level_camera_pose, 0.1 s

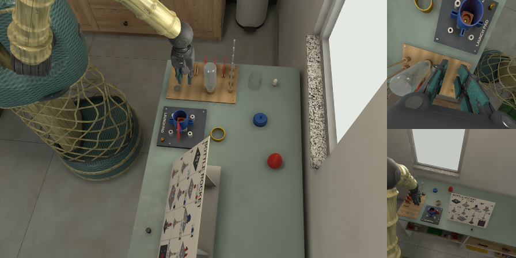R -97 1065 803, -1 100 0, -99 -1 12, 26. Base. Camera 1236, -5 88 47, 100 6 0
R476766451499600500401499512026 B500500500

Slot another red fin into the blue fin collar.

R479766464499600500401499512026
